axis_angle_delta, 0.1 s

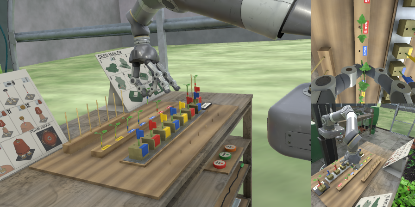R 712 -144 134, -13 15 -98, -98 -15 11, 0, tips 0 -12 176, 30 114 166, 0 11 178, -30 106 170. Camera -17 679 381, 62 -74 -26, -78 -62 -8

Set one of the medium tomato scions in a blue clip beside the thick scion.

position: -1.0 -1.4 4.7; rotation: -0.85 -0.30 0.45 1.0; gripper: 0.1; thumb: 0.0 0.5 -0.2; index: 0.0 0.0 0.0; middle: 0.0 -0.7 -0.3; ring: 0.0 0.0 0.0
